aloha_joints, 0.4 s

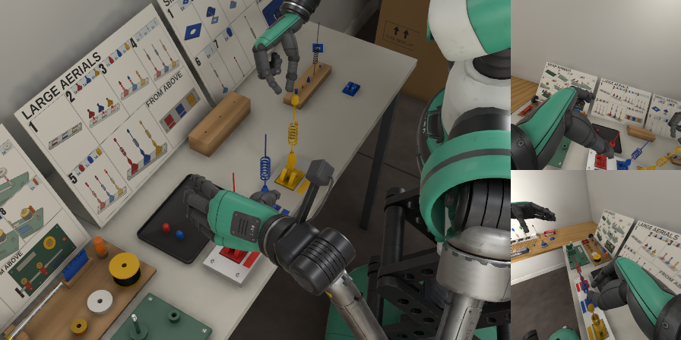R joints 52 68 -36 128 104 -56 33, 392 -80 292, -32 60 -73, 87 50 3, 1, tips 17 35 124, 16 57 125, 7 44 72, -10 41 63, -21 40 57. L joints 9 40 37 137 85 -79 49, 407 246 372, 21 -80 -57, -98 -14 -17, 96, tips 15 12 123, 21 -106 124, 4 -106 125, -13 -107 122, -28 -104 102. Torso joints 236. Base. Camera 259 802 1081, 13 -64 -76, -98 -20 0
[0.163, 0.704, 0.651, 2.391, 1.478, -1.387, 0.856, 1.00, 0.015, 0.012, 0.123, 0.021, -0.106, 0.124, 0.004, -0.106, 0.125, -0.013, -0.107, 0.122, -0.028, -0.104, 0.102, 0.916, 1.188, -0.624, 2.237, 1.815, -0.975, 0.579, 0.01, 0.017, 0.035, 0.124, 0.016, 0.057, 0.125, 0.007, 0.044, 0.072, -0.010, 0.041, 0.063, -0.021, 0.040, 0.057, 0.236, 0.000, 0.000, 0.000]

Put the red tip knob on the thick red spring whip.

[0.161, 0.703, 0.652, 2.392, 1.479, -1.387, 0.855, 1.00, 0.015, 0.012, 0.123, 0.021, -0.106, 0.124, 0.004, -0.106, 0.125, -0.013, -0.107, 0.122, -0.028, -0.104, 0.102, 0.976, 0.924, -0.796, 2.038, 1.522, -0.959, 0.660, 0.15, 0.015, 0.025, 0.124, 0.015, 0.066, 0.125, 0.007, 0.044, 0.073, -0.010, 0.041, 0.065, -0.021, 0.040, 0.058, 0.237, 0.000, 0.000, 0.000]
